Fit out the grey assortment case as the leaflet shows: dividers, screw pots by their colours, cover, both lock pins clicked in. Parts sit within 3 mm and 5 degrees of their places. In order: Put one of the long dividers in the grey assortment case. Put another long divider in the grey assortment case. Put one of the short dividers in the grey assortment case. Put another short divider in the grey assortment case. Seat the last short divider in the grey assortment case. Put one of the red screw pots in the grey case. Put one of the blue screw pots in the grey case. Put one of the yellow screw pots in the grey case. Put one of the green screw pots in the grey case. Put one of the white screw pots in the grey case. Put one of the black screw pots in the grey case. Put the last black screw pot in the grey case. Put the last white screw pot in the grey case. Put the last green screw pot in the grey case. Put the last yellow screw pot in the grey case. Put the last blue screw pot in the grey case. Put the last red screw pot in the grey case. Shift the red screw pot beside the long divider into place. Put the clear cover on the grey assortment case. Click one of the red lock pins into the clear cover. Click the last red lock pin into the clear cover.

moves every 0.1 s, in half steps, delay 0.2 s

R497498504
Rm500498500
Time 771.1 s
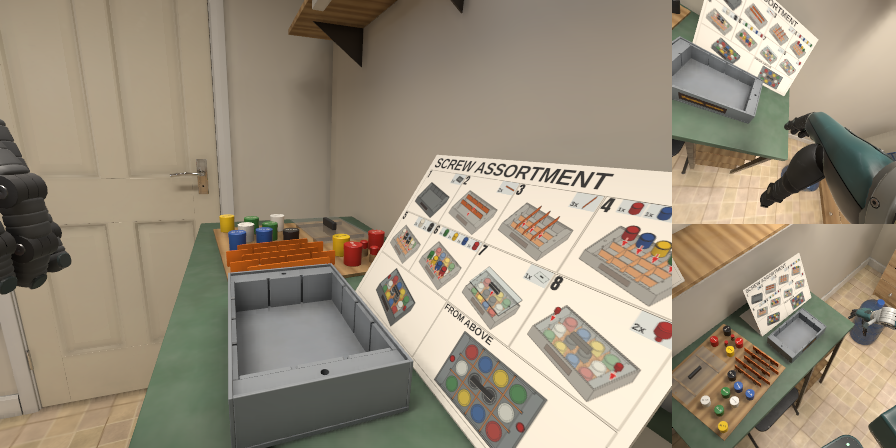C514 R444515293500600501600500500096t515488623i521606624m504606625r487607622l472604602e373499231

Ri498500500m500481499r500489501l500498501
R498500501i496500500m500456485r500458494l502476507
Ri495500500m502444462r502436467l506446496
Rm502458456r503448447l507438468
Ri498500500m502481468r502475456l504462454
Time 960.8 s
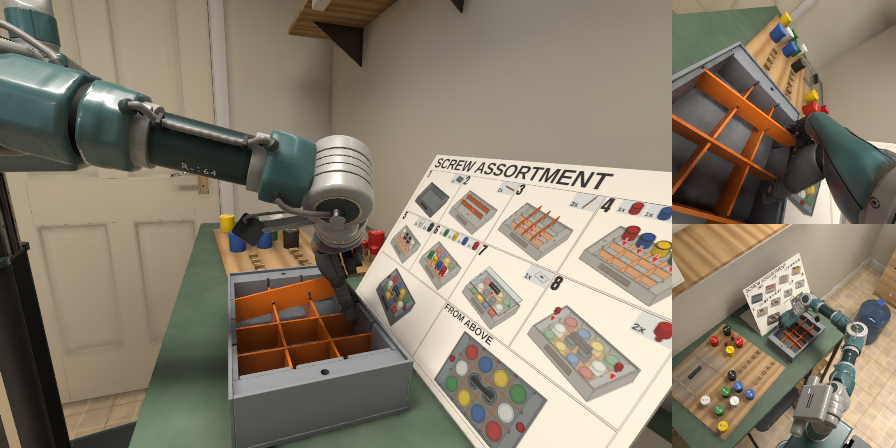C514 R504555362527595513475493597066t515492624i515600625m506544575r490540566l479539560e424491322

R500542522
R498542523m500500503
R501542515m500501504
R503542501
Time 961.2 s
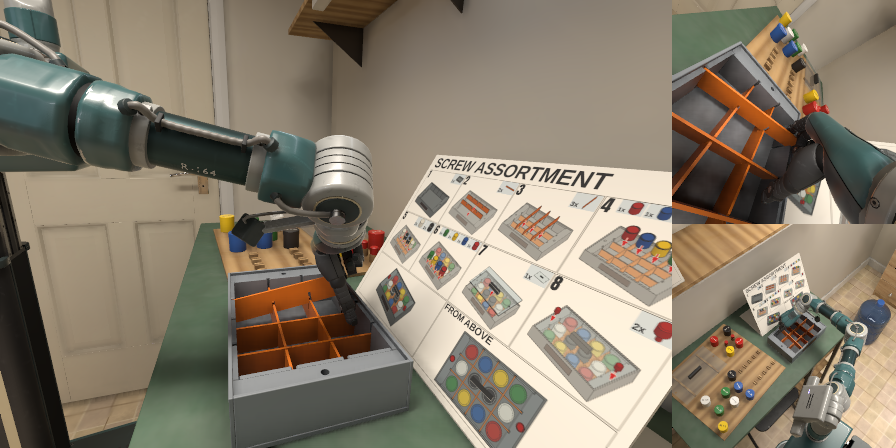C514 R503555363527595513476493597065t515492624i515600625m506543573r490540566l479539560e423491321

R505542488
R507542487
R506544495m500502504
R503542510
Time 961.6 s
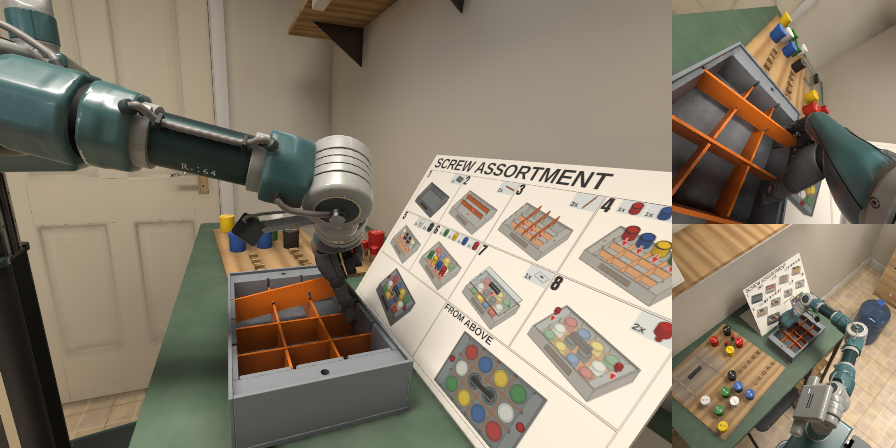C514 R504555362527595513475493597066t515491624i515600625m506544575r490540566l479539560e424491322

R500542522
R500542522m499500503
R501542515
R504542500
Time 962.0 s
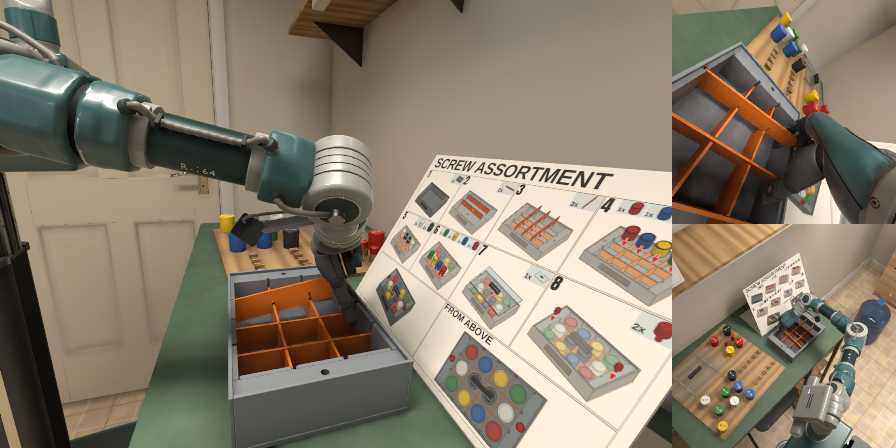C514 R503555363527595513476493597065t515491624i515600625m507543573r490540566l479539560e423491321

R505542488
R505544488
R504544495m500501504
R501544511
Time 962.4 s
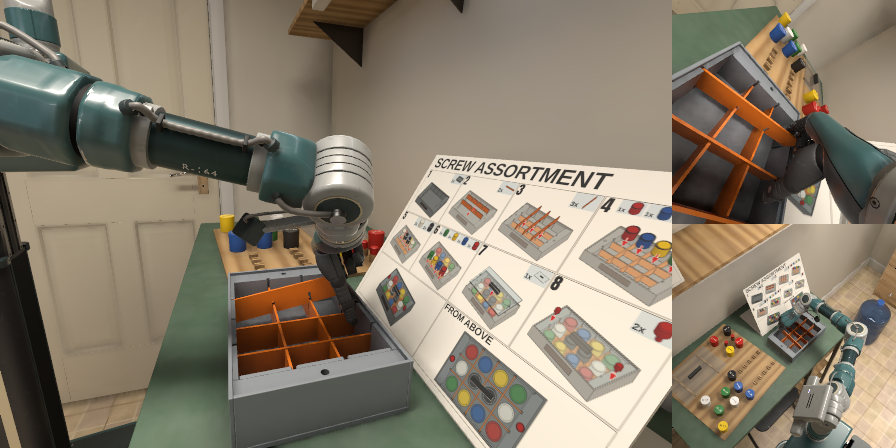C514 R504555362526595513475493597066t515491624i515600625m506544575r490540566l479539560e424491322

R497544521
R499544521m500500503
R500542513m500501504
R502542499m500502505e510502506
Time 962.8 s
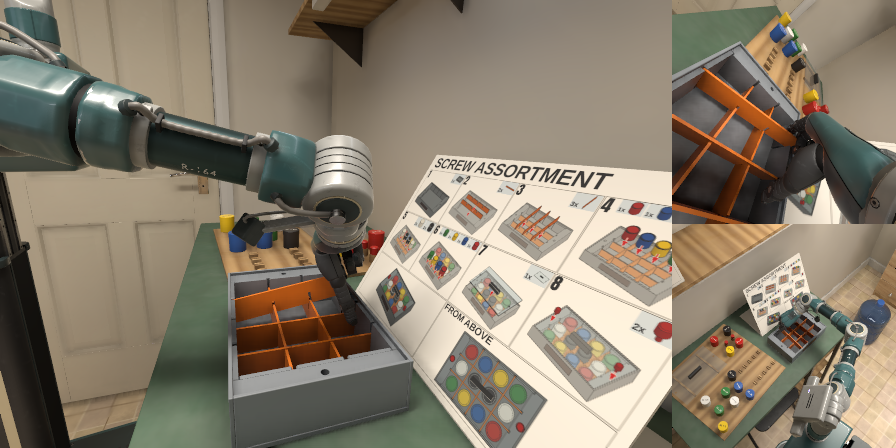C514 R503555363527595513476493597065t515491624i515600625m506542573r490540566l479539560e423491322

R505544488
R507542487
R506542495m500502504
R503542510
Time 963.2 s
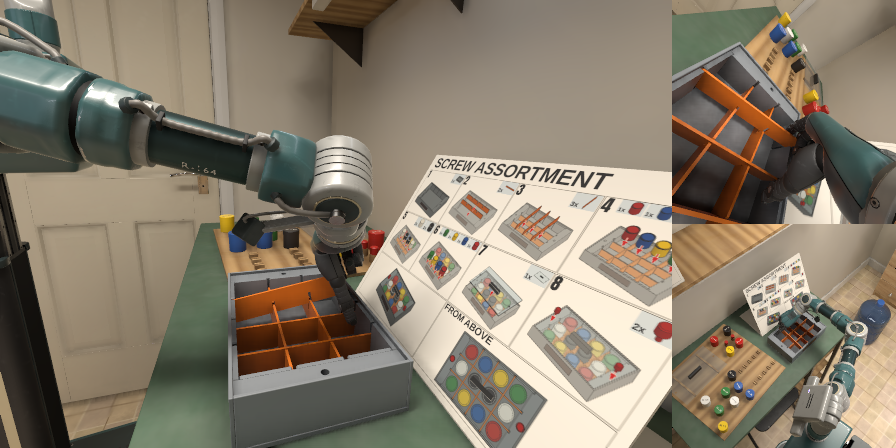C514 R504555362527595513475493597066t515491624i515600625m506544575r490540566l479539560e424491322

R500542522
R500542522m500500503
R501542515
R504542500
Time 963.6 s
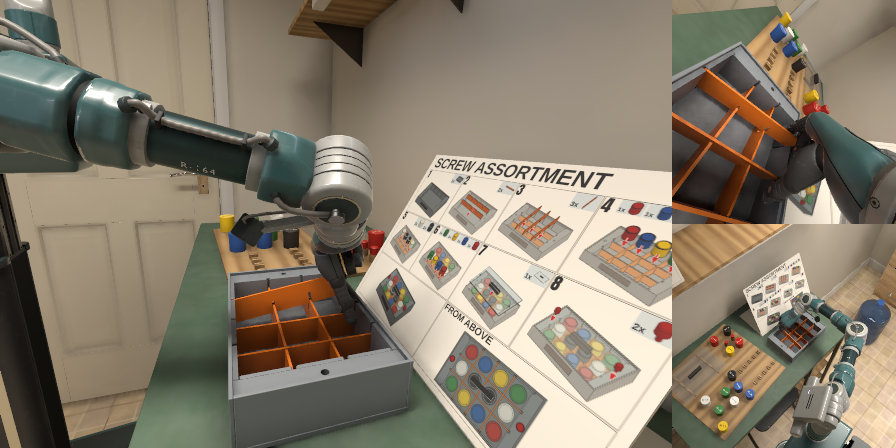C514 R503555363527595513476493597065t515491624i515600625m507543573r490540566l479539560e423491321

R507542487m499502505
R507542487m499502505
R506542495
R503544510
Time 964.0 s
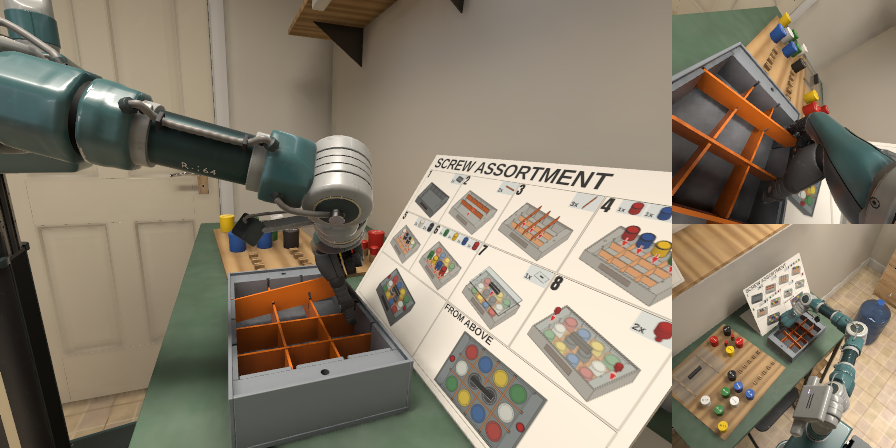C514 R504555362527595513475493597066t515491624i515600625m506544575r490540566l479539560e424491322

R499544521
R499544521
R500542513
R504542498
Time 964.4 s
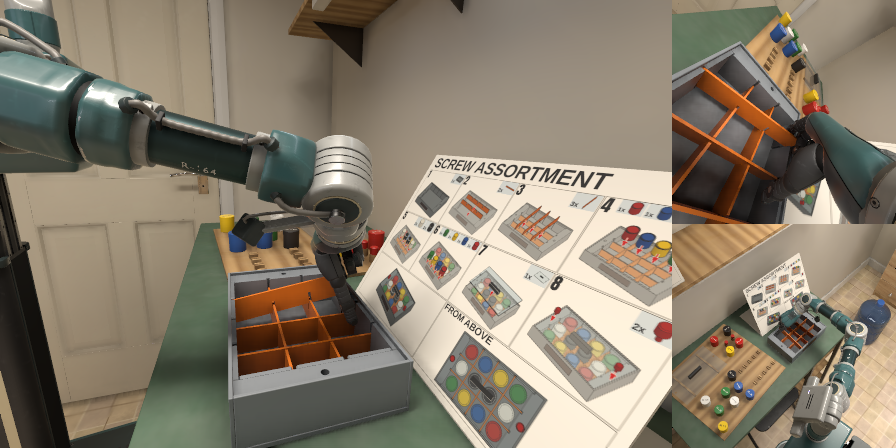C514 R504555363527595513476493597065t515491624i515600625m506542573r490540566l479539560e424491322

R505542488
R505544488m500503505
hold
R504544503
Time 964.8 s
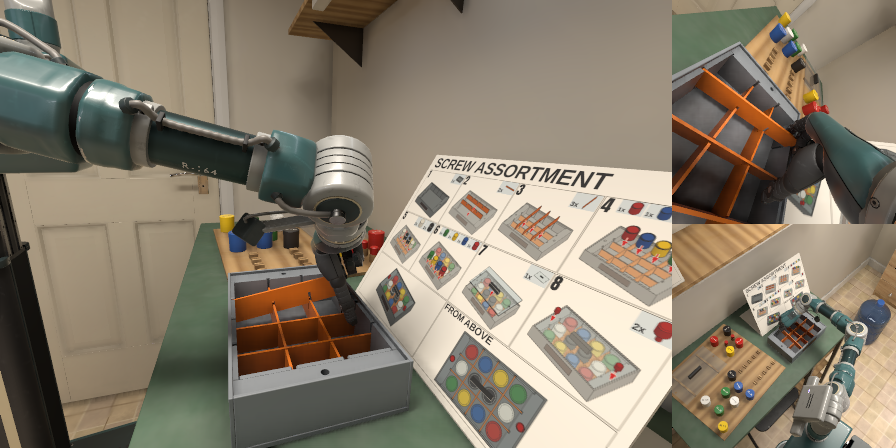C514 R504555362527595513475493597066t515491624i515600625m506544575r490540566l479539560e424491322

R504544512
hold
R503544510m500500502
hold
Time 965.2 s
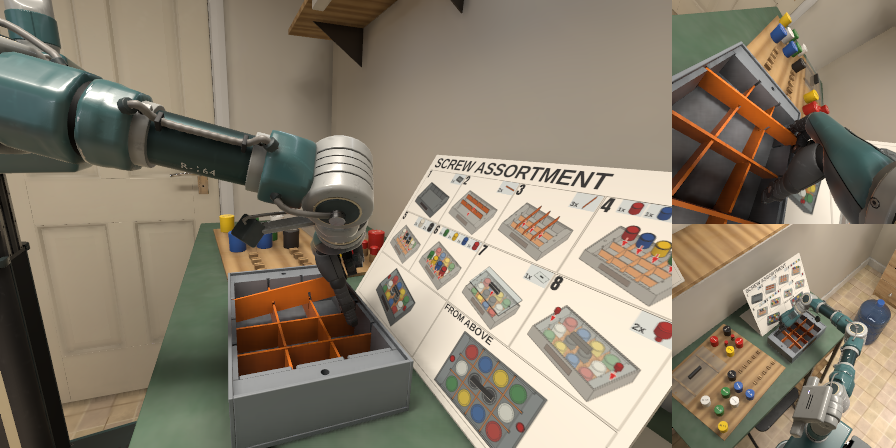C514 R504555362527595513475493597066t515491624i515600625m506544575r490540566l479539560e424491322

Rm500500503
hold
Rm499500504
hold
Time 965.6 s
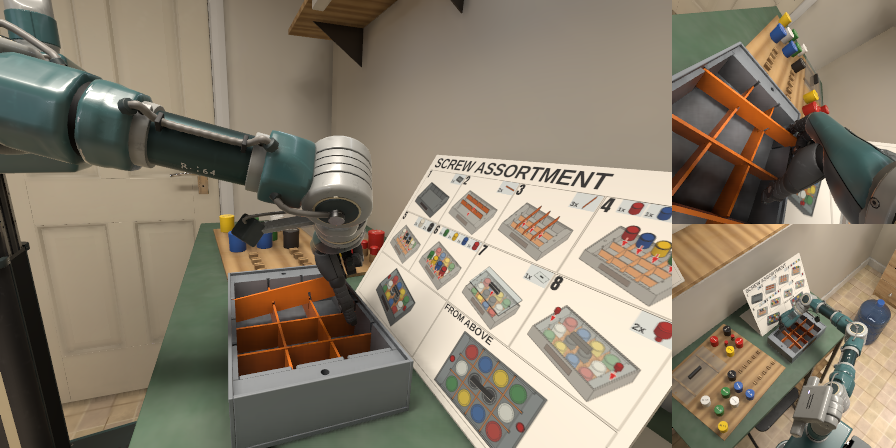C514 R504555363527595514475493597065t515491624i515600625m506543573r490540566l479539560e424491322

R504536503
R501528502
R498520501
R497510499m500502503
R496502500
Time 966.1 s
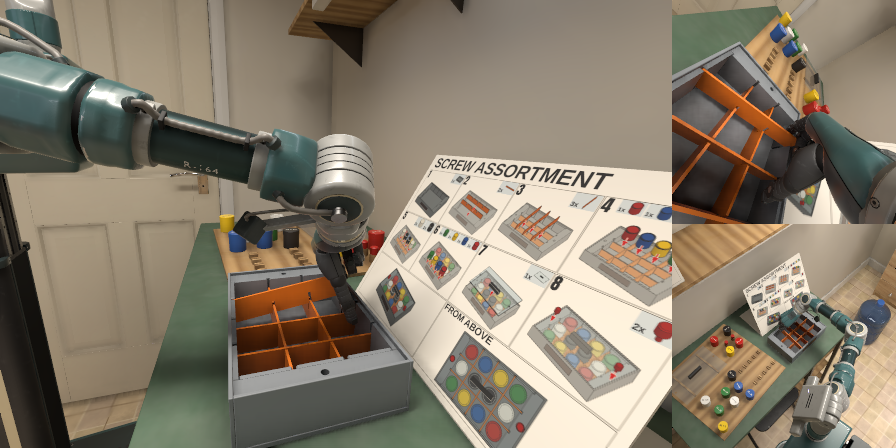C514 R504555363526596512475494597065t515491624i515600625m506542575r490540566l479539560e423490321

R494490501
R495470503
R493450504m500500499
R480444501497500504500m500499498
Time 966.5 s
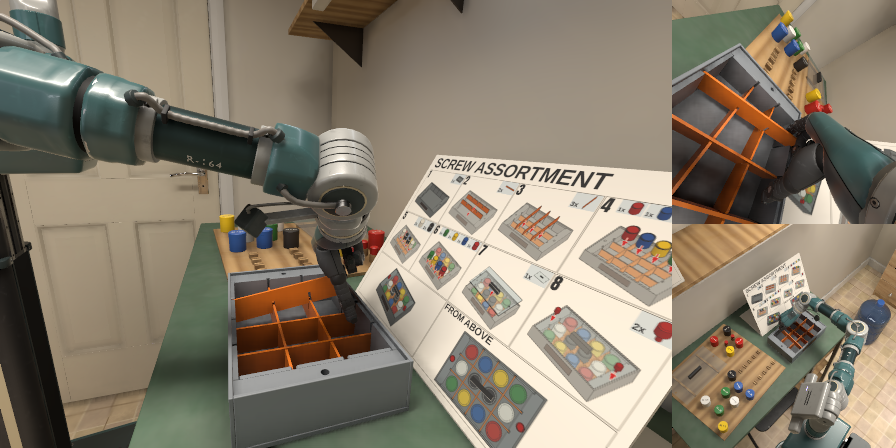C514 R504553362525596509476497597066t515491624i515600625m506544577r490540566l479539560e422489320

R465450498496500511500
R449470497496498518500m500499498
R436488497495496521500
R428500494494494523500
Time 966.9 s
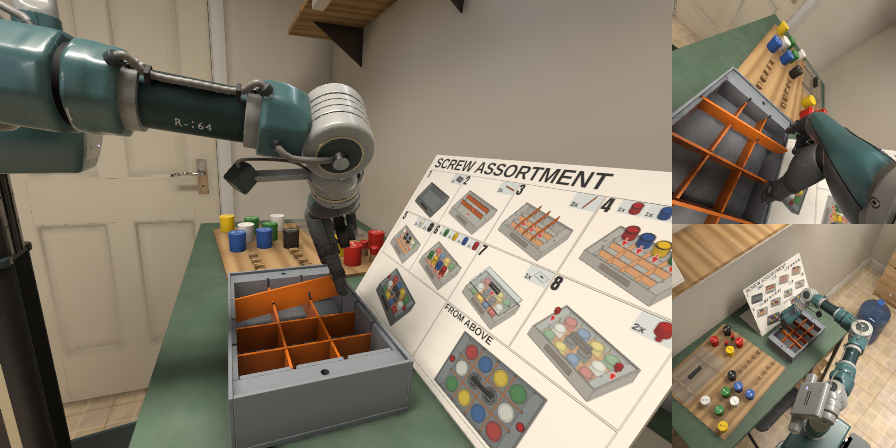C514 R497543362518598507475498597066t515491624i515600625m506543575r490540566l479539560e419486318

R425500493495494525500
R426500495495494525500
R428502496494496523500
R440512497497496520500
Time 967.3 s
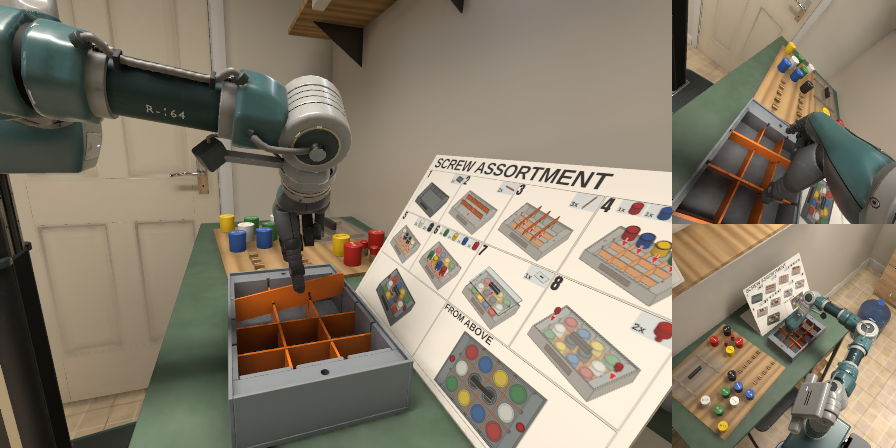C514 R482543360502600504472497596065t515491624i515600625m506543574r490540566l479539560e414483315

R456518498498496514500
R475516499
R491506500499500503500
hold
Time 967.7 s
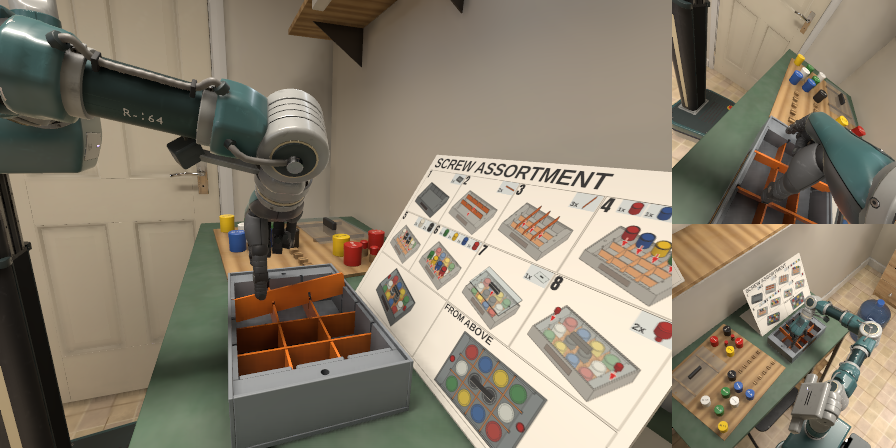C514 R473546360491600501470496595065t515491624i515600625m506543574r490540566l479539560e412481313

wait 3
R496500502m500500501
Rt500499500i502503500m500501512r500500503l500500501
Rt500498499i504504499m499511532r499501524l501497513
Rt500497499i505504499m498539546r496526550l499509538
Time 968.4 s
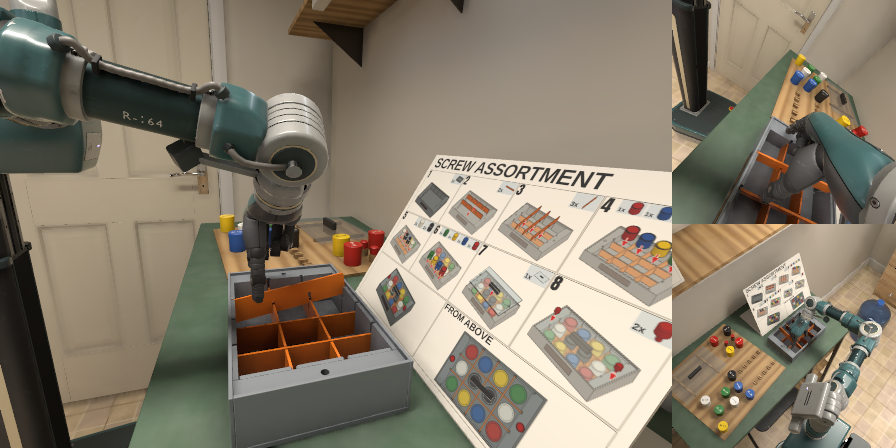C514 R473546360491600501470496595065t515491624i515600625m506543575r490540566l479539560e412482313

Ri504503499m498559537r496552552l493541547
Rm499552519r498564530l491562530
Rt500499500i501501500m500524503l494552507
Rm500510500r501519498
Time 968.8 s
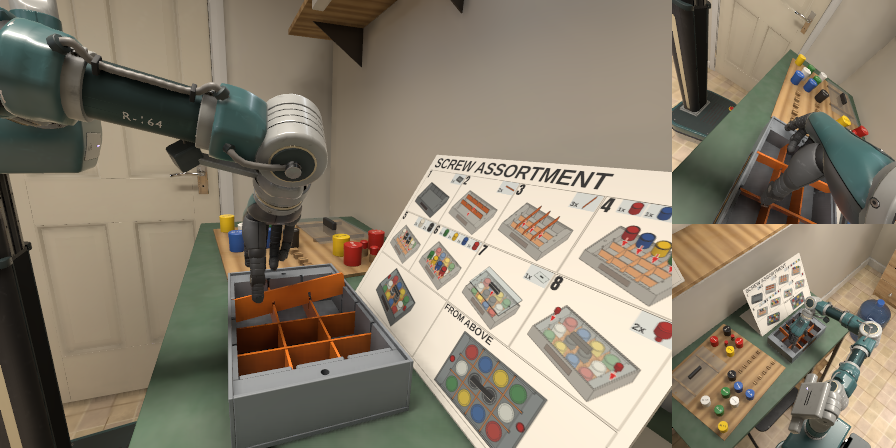C514 R473546360491600501470496595093t515489623i520605624m504588625r486574622l475560607e412482313

Rr501507498l501511495
Rl500506496
Rt500505501i500495501m500492499r500495500l501495502
Rt500510501i500489501m500488499r500488500l500490505
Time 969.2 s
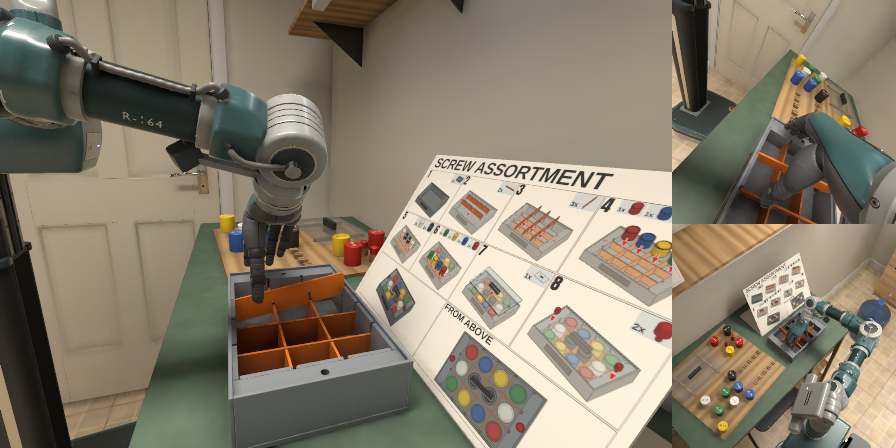C514 R473546360491600501470496595096t515488623i521606624m504606626r488606622l472601604e412482313

Rt500514501i500488501m500489500r500488500l500489505
Rt500513500i500488500m500489500r500489500l500489502
Rt500512500i500488500m500487500r500488500l500488501
Rt500513500i500489500m500488500r500488500l500489500
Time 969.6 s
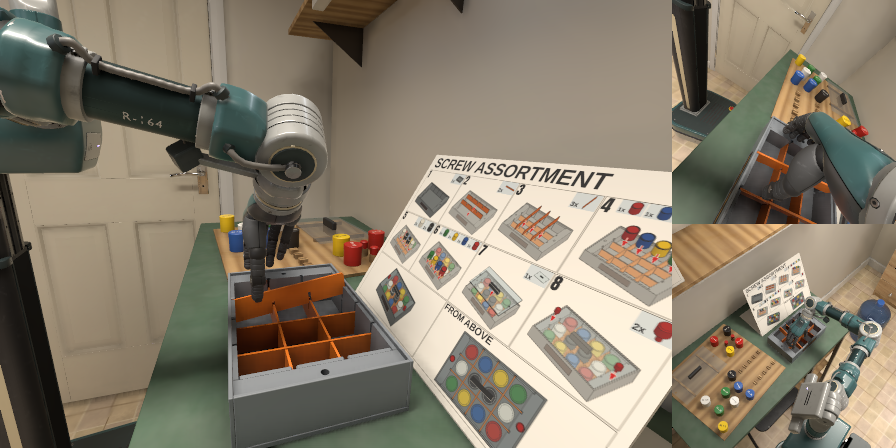C514 R473546360491600501470496595079t515500624i521594626m504594625r488595621l472591609e412482313

Rt500513500i500489500m500488500r500488500l500490499
Rt500511500i500488500m500488500r500488500l500489500
Rt500510500i500488500m500488500r500488500l500494500
Rt500509500i500488500m500489500r500488500l500495500
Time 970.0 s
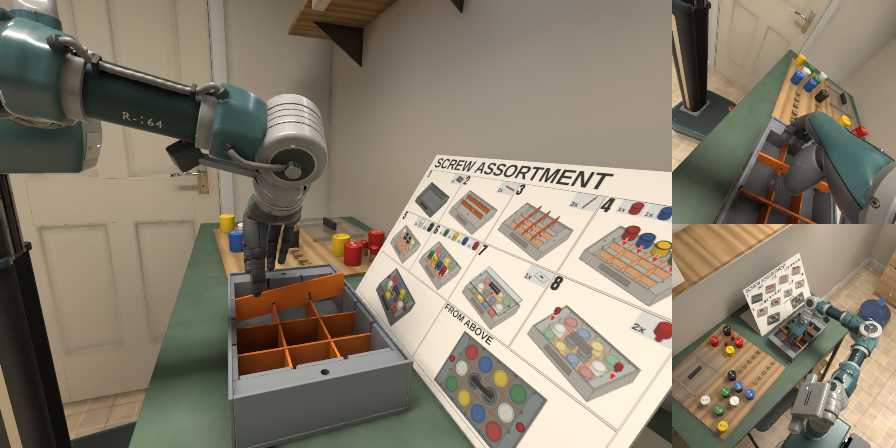C514 R473546360491600501470496595049t515515624i521580626m504579625r488580622l473575609e412482313

Rt500509500i500494500m500495500r500495500l500497500
Rt500503500i500495500m500496500r500496500
Rt500504500r500498500
Rt500504499i500496499
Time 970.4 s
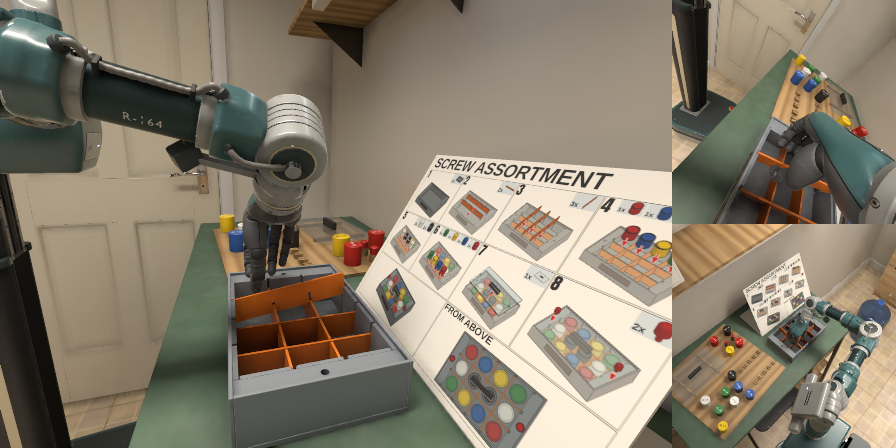C514 R473546360491600501470496595027t515526624i521567626m504567625r488568622l472568609e412482313

Rt500502500i500499500
hold
Ri500501500
hold
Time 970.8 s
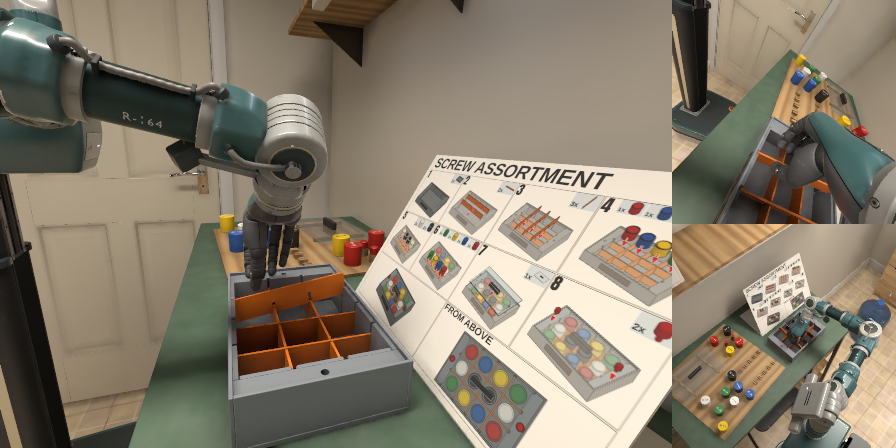C514 R473546360491600501470496595022t515528624i521565625m504566625r488566622l472568609e412482313

hold
R496510500
R493520499
R493528499
R496528500
R496528502
R496524502
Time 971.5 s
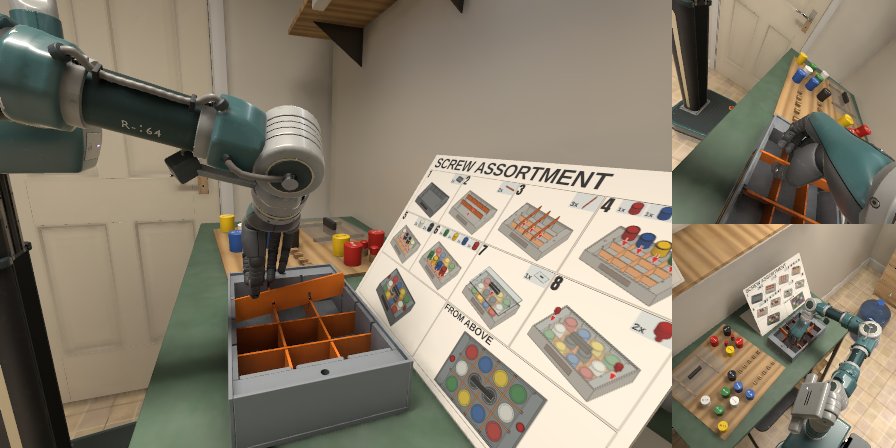C514 R472551359491600501470496595022t515528624i521565625m504566625r488566622l472568609e412482314

R496516502
hold
hold
hold
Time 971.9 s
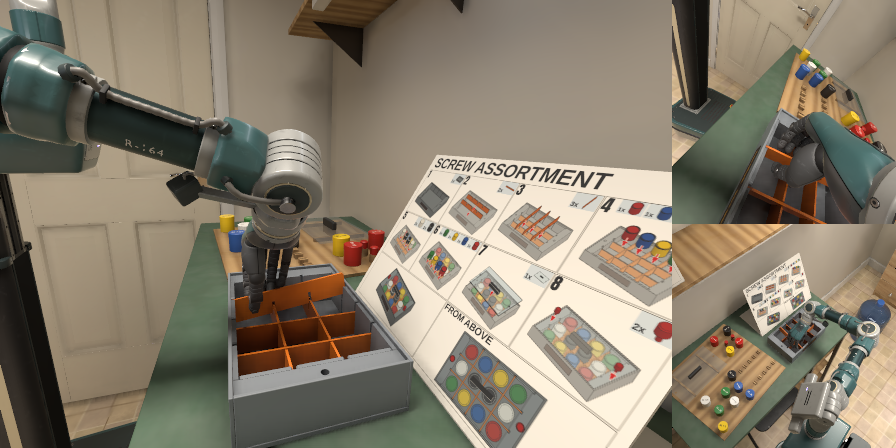C514 R472555359491600501470496595022t515528624i521565625m504566625r488566622l472568609e413483314

R496502502
R496506502
R498510501
R497514499
R497518499
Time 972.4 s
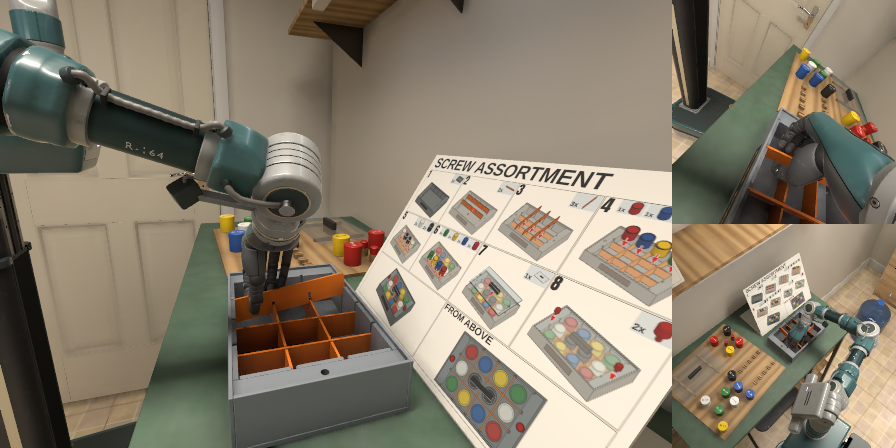C514 R472556360491600502470496595022t515528624i521565625m504566625r488565621l472568609e413483314

R497522499
R498522496
Rr499503503
Rr499505504
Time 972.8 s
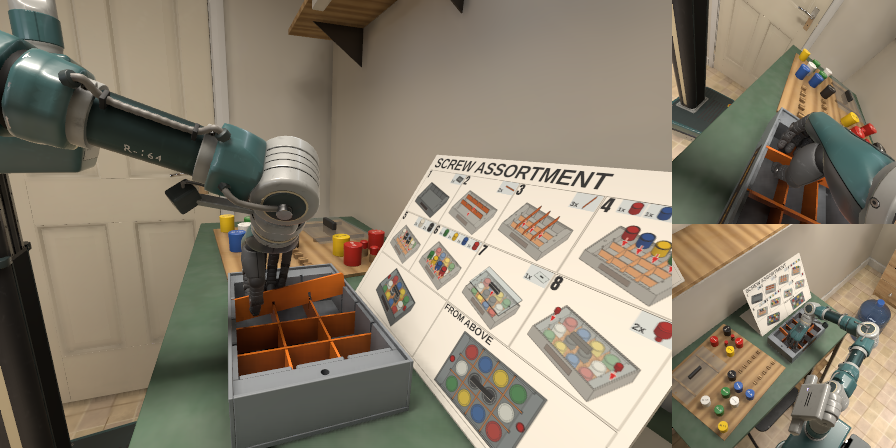C514 R472556360493600503470495595022t515528624i521565625m504566625r488563619l472568609e413483314

Rr498505504
Rt500503500i500498500m500497500r499504504l500497500
Rt500505500i500496500m500495500r499500503l500495500
Rt500505500m500495500r500499502l500495500
Rt500505500i500496500m500495500l500495500
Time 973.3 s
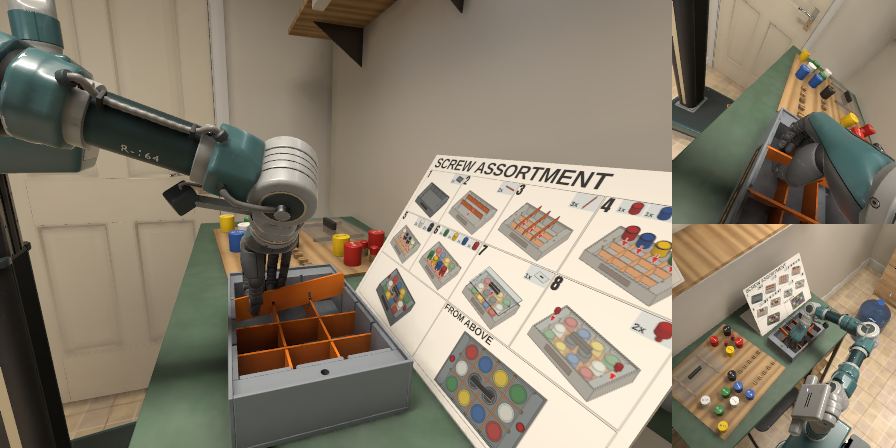C514 R472556360493600504469494595018t515530625i521563625m504563625r488563620l472565609e413483314

Rt500505500i500496500m500495500r500499502l500495500
Rt500505500i500496500m500495500l500495500
Rt500505500i500496500m500495500l500494500
Rt500500499i500496500m500495500l500494500
